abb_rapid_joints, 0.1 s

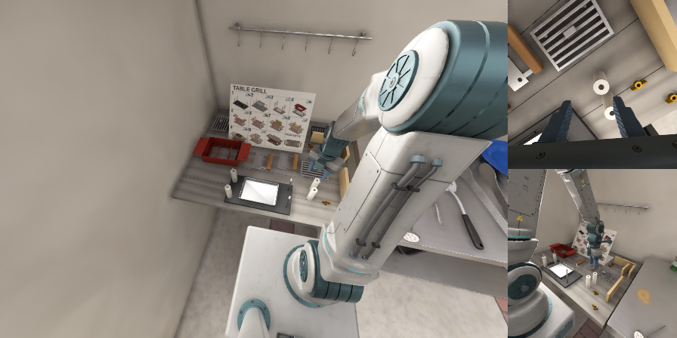R joints -4 14 -7 132 2 32 26, 423 -21 134, 3 -1 -100, -52 -85 -1, 52. Torso joints 537. Base. Camera -6 164 717, 56 11 -82, 19 -98 0
MoveAbsJ [-3.9,14.2,-7.5,131.9,2.3,32.1,26.4], vmax, fine, tool0;
g_MoveTo 52.1;
Set_torso [536.7];
Set_base [0.0,0.0,0.0];

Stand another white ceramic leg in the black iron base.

MoveAbsJ [0.1,18.1,-6.9,131.2,4.2,30.7,19.9], vmax, fine, tool0;
